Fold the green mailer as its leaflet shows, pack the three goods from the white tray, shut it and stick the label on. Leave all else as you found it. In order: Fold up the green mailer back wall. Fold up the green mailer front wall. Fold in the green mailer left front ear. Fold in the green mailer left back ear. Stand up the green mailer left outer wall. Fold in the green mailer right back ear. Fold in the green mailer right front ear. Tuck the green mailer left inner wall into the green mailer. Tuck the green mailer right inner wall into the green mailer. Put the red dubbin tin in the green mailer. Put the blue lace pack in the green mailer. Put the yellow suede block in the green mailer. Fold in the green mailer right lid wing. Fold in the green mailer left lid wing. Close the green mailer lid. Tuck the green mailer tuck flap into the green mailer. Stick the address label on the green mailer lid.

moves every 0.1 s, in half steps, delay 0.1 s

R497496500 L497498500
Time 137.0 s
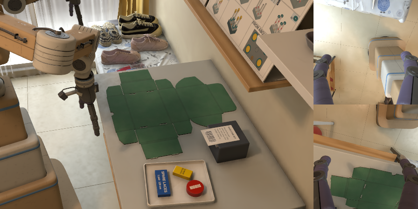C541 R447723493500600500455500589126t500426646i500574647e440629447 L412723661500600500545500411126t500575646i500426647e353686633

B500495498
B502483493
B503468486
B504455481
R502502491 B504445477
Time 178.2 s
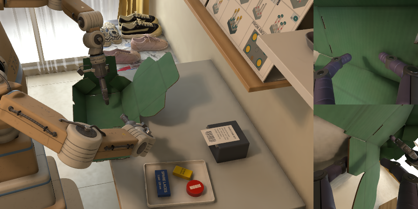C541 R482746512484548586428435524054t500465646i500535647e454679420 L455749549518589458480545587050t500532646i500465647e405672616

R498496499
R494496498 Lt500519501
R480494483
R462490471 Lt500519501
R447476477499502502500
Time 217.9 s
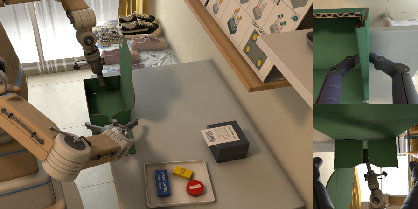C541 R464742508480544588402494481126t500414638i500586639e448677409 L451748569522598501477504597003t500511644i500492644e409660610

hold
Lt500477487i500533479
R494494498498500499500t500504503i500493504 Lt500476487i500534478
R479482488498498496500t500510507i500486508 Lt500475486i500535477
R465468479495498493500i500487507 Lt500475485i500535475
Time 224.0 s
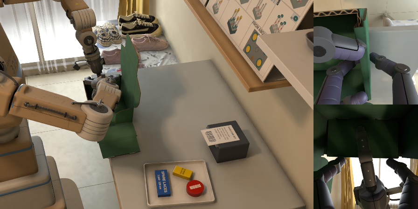C541 R449735566479540589403499478076t500454646i500547646e458687451 L451748570522598501477504597005t500513645i500492645e409660610

hold
R497546495
hold
Ri500496502
hold
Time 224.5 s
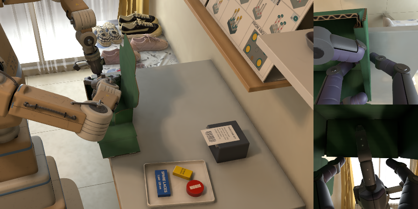C541 R449735566479539589403498477077t500453646i500546646e458687451 L451749570522598501477504597005t500513645i500492645e409660610

hold
hold
Rt500498501 L499498502
hold
hold
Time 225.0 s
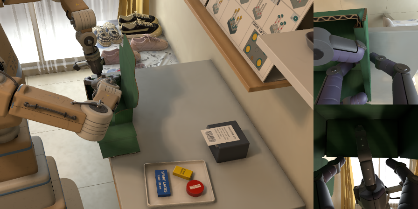C541 R449735566478539589403498477076t500453646i500546647e458687452 L451749570522598501477504597005t500513645i500492645e409660610

Rt500498500
hold
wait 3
R497526495491498492500t500505500i500491500 Lt500495498i500505498
R498506493491494492500t500511500i500488500 Lt500499499i500501499
R502484486491494492500 Lt500502500i500499500
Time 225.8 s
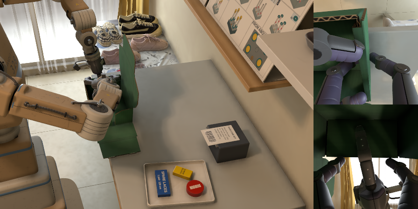C541 R449735566477541588403498475073t500456646i500545647e459686452 L451749570522598501477504597006t500513645i500491645e409660610

R503466471494494492500t500505499i500491499 Lt500504500i500497500
R505454447495496493500t500518496i500471493 Lt500506500i500494500
R507460423491498495500t500530491i500457484 Lt500518500i500478500
R511468402490500497500t500500501i500501501 Lt500522501i500474501
R514472387490500500500i500518505 L497498497502500501500
